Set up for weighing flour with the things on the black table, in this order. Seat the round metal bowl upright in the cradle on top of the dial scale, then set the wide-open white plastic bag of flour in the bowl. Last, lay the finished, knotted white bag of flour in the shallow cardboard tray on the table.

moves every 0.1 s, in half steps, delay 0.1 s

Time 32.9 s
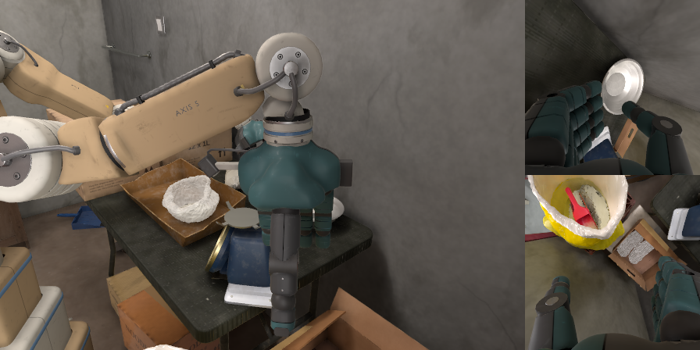C525 R511582353506600492516507598157t500404681i543593684m514593684r486593684l457593684e428545356 L513621521555582484579443478035t500532680i543471684m514471684r486471684l457471684e394585526

R494538499e507528509 L496534498e513534495
R494530499e507524509 L497528500e513532497
R493520501e507516509 L497520500e515526496
R494508499e507502509 L497508500e513510495
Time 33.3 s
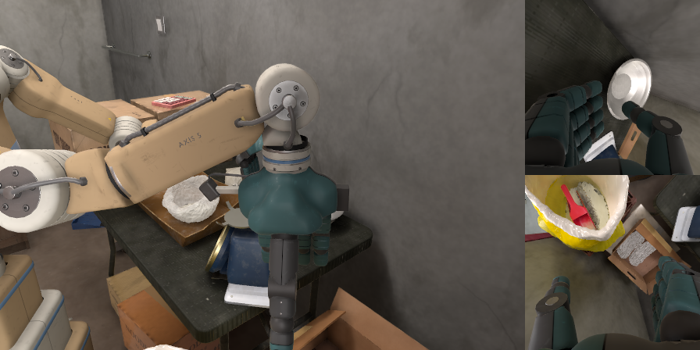C525 R511590353506600492516507598157t500404681i543593684m514593684r486593684l457593684e429554355 L513629521555582484579443478035t500532680i543471684m514471684r486471684l457471684e394594526

R494498499 L497498500
hold
hold
hold
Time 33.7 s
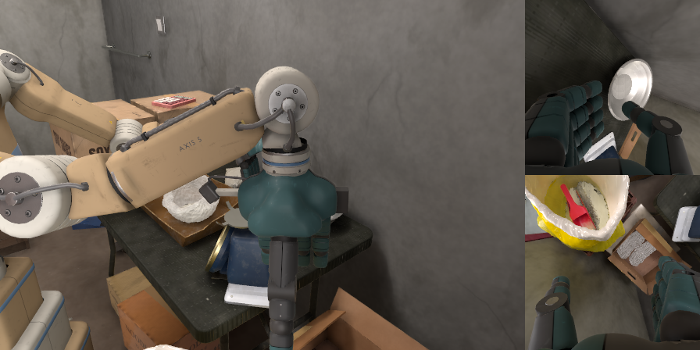C525 R511590353506600492516507598157t500404681i543593684m514593684r486593684l457593684e429554355 L513629521555582484579442478035t500532680i543471684m514471684r486471684l457471684e394595527

hold
L501510494
L505524491
L509536488
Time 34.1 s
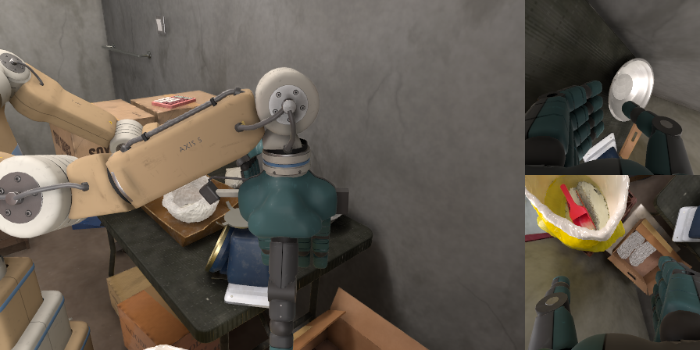C525 R511590353506600492516507598157t500404681i543593684m514593684r486593684l457593684e429554356 L514632520555582484579443478035t500532680i543471684m514471684r486471684l457471684e395595525

L512540486
L513540487
L514534492
L515530493
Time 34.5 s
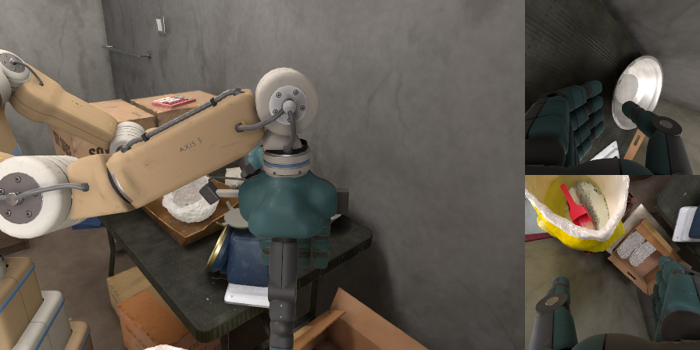C525 R511590353506600492516507598157t500404681i543593684m514593684r486593684l457593684e429554356 L517641517555582484579443477035t500532680i543471684m514471684r486471684l457471684e397595521

L515528493
L513526495
L510520497
L503508498
